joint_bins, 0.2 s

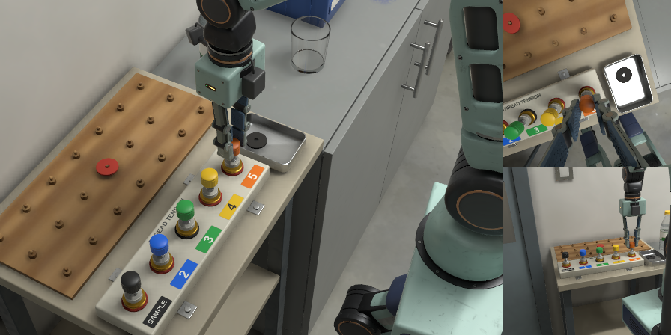R joints 3 11 -5 118 1 51 5, 419 -55 98, 0 0 -100, -24 -97 0, 24. Torso joints 310. Camera 115 690 961, 22 -62 -76, -94 -35 1

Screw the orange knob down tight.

120 128 119 128 131 128 206 34 128
